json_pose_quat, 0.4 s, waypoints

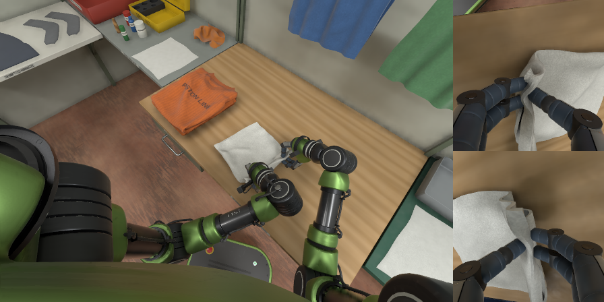R 508 -108 867, 16 28 -95, -67 -67 -31, 5, tips 0 -11 143, 12 10 145, -12 11 145. L 393 -2 866, 29 17 -94, 66 68 32, 0, tips 0 8 142, 12 -9 145, -12 -9 145. Base. Head 15 60. Camera 96 16 1557, 48 13 -87, 26 -97 0
{"right": {"position": [0.508, -0.108, 0.867], "rotation": [0.162, -0.914, 0.372, -0.022], "gripper": 0.005, "thumb": [0.000, -0.011, 0.143], "index": [0.012, 0.010, 0.145], "middle": [-0.012, 0.011, 0.145]}, "left": {"position": [0.393, -0.002, 0.866], "rotation": [0.102, 0.380, 0.909, 0.134], "gripper": 0.000, "thumb": [0.000, 0.008, 0.142], "index": [0.012, -0.009, 0.145], "middle": [-0.012, -0.009, 0.145]}, "base": [0.000, 0.000, 0.000], "head": [0.262, 1.049]}

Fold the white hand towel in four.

{"right": {"position": [0.535, -0.081, 0.890], "rotation": [0.095, -0.923, 0.372, -0.014], "gripper": 0.000, "thumb": [0.000, 0.002, 0.137], "index": [0.012, 0.000, 0.141], "middle": [-0.012, 0.002, 0.141]}, "left": {"position": [0.418, 0.024, 0.889], "rotation": [0.087, 0.386, 0.916, 0.067], "thumb": [0.000, -0.004, 0.137], "index": [0.012, 0.000, 0.141], "middle": [-0.012, 0.001, 0.140]}, "base": [0.000, -0.001, 0.001], "head": [0.261, 1.049]}
